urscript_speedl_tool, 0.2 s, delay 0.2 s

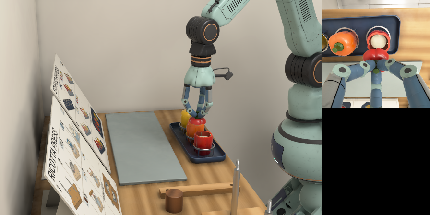R 121 474 1300, -1 100 0, -34 0 -94, 5, tips 0 -10 146, 9 5 146, -10 6 146. Camera 616, 1 33 94, 100 -2 0

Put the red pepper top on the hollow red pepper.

speedl(in_tool([-0.003, 0.000, 0.003, -0.02, 0.04, 0.00]), a=5)
rq_move(255)
set_thumb([0.000, 0.000, 0.000])
set_index([0.000, 0.000, 0.000])
set_middle([0.000, 0.000, 0.000])
